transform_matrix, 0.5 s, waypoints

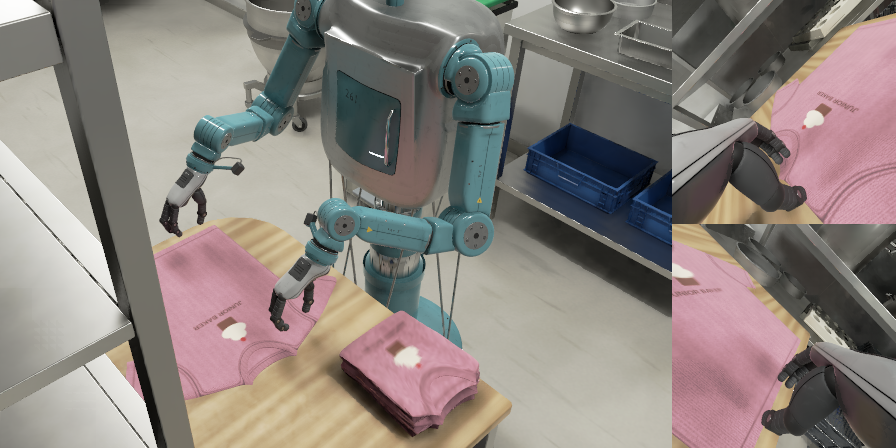R 500 -196 855, 0 0 -100, 100 0 0, 45, tips 15 17 124, 21 77 125, 4 77 125. L 499 187 854, 0 0 -100, -100 0 0, 45, tips 15 -17 124, 21 -77 126, 4 -77 125. Base. Camera 1082 957 1848, -52 -58 -62, -74 67 0
right matrix: -0.001 1.000 0.000 0.500 1.000 0.001 -0.001 -0.196 -0.001 0.000 -1.000 0.855; gripper: 0.045; thumb: 0.015 0.017 0.124; index: 0.021 0.077 0.125; middle: 0.004 0.077 0.125
left matrix: 0.000 -1.000 0.000 0.499 -1.000 0.000 0.000 0.187 0.000 0.000 -1.000 0.854; gripper: 0.045; thumb: 0.015 -0.017 0.124; index: 0.021 -0.077 0.126; middle: 0.004 -0.077 0.125
base: 0.000 0.000 0.000

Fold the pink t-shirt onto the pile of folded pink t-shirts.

right matrix: -0.006 1.000 0.001 0.499 1.000 0.006 0.004 -0.193 0.004 0.001 -1.000 0.815; index: 0.021 0.076 0.125
left matrix: 0.001 -1.000 -0.002 0.499 -1.000 -0.001 0.001 0.184 -0.001 0.002 -1.000 0.815; thumb: 0.016 -0.017 0.124
